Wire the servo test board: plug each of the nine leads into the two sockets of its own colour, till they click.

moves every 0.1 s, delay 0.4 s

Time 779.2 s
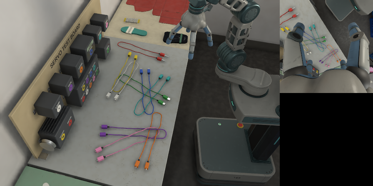C550 R556690483500600500493500400160t500407658i593500658m500593658r407500658e615662504

hold
B501500504
B505500513
B509500526
B513500539
R500500499 B517501550
B521501559
R499500498 B524501566
R500500499 B525502570
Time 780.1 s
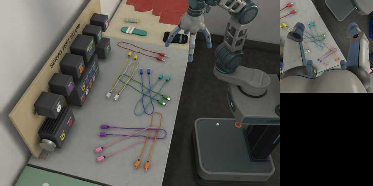C550 R553690475500600500500500400160t500407658i593500658m500593658r407500658e610662500

B526502574
B526502573
B526502571
B524502568
B522502561
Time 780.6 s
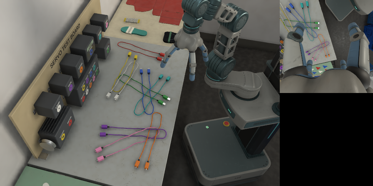C550 R547690448500600500523500403160t500407658i593500658m500593658r407500658e598662487

B519501552
B516501542
B511501532
R500500501 B507501521
hold
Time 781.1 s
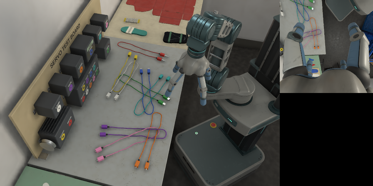C550 R547690416500600500548500412160t500407658i593500658m500593658r407500658e586662467

R499500501 B502500495
B503500484
B505500473
R499500501 B508500462
B510500452
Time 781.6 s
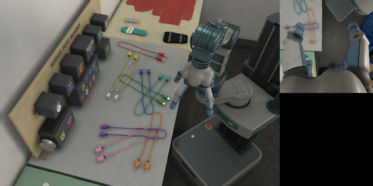C550 R549690407500600500554500416160t500407658i593500658m500593658r407500658e583662458

B512500444
B514500437
B515499431
R499500501 B516499425
B517499422
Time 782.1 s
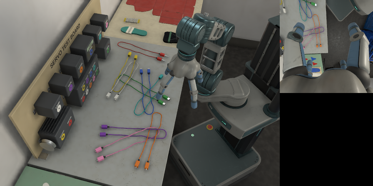C550 R536690417500600500543500410160t500407658i593500658m500593658r407500658e578662463

B517499421
B517499421
B516499423
B516499426
B515499431
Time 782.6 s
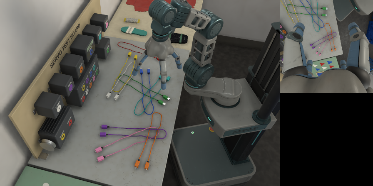C550 R514690446500600500514500401160t500407658i593500658m500593658r407500658e567662479

B514499437
B512499445
B510499455
R500500499 B508500465
B505500476
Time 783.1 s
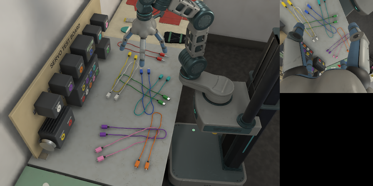C550 R504690474500600500489500401160t500407658i593500658m500593658r407500658e563662491

B503500486
R501499499
R500500499
R500500499
hold
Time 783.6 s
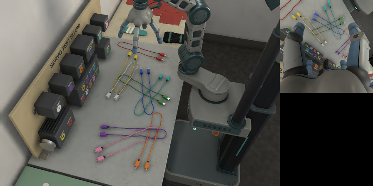C550 R501690491500600500475500403160t500407658i593500658m500593658r407500658e562662501

hold
hold
R500496500e500496500
R500489500e500489500
R500481500e499482500
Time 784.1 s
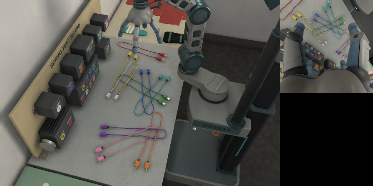C550 R501690491500600500475500403160t500407658i593500658m500593658r407500658e562662501

R500475500e498479499
R500473500e497478499
R500477500e499478500
R500479501e501479500
R500481501e501479500
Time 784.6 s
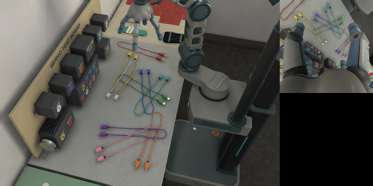C550 R501684491500600500475500403160t500407658i593500658m500593658r407500658e562658501

R500486500e504479502
R500494500
hold
R500500500
hold
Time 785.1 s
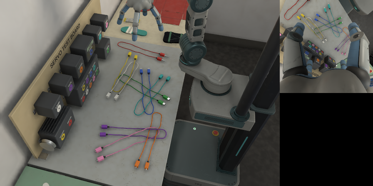C550 R501672491500600500475500403160t500407658i593500658m500593658r407500658e562644501

hold
R496504498499504501500t500507500i493500500m500493500r507500500
R491509496499509501500t500512500i488500500m500488500r512500500
R486515493498514502500t500511500i489500500m500489500r511500500
R483520491498518503500t500511499i489500499m500489499r511500499
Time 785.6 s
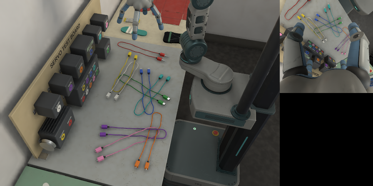C550 R501672491500600500475500403160t500407658i593500658m500593658r407500658e562643501

R480527490498523504500t500511500i489500500m500489500r511500500
R478530490497526505500t500511500i489500500m500489500r511500500
R482527492497523504500t500512500i489500500m500489500r511500500
R487521495498518503500t500511500i489500500m500489500r511500500
R489518497499516503500t500511500i489500500m500489500r511500500e498501508
